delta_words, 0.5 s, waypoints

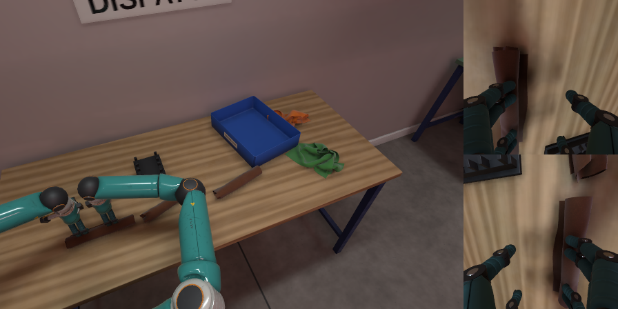R -450 915 586, -14 95 29, 42 32 -85, 78, tips 0 -49 145, 12 47 146, -12 46 147. L -543 915 544, -14 95 28, -42 -31 85, 79, tips 0 49 145, 12 -48 147, -12 -47 146. Base. Camera 977, 1 72 69, 100 -1 0

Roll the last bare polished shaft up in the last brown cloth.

R left 3 down 2 away 6 tipaway 1 open 2t500500500i500502501m500503500 L left 3 down 2 away 6 tipaway 1 open 1t500500500i500499500m500499500 B500500500
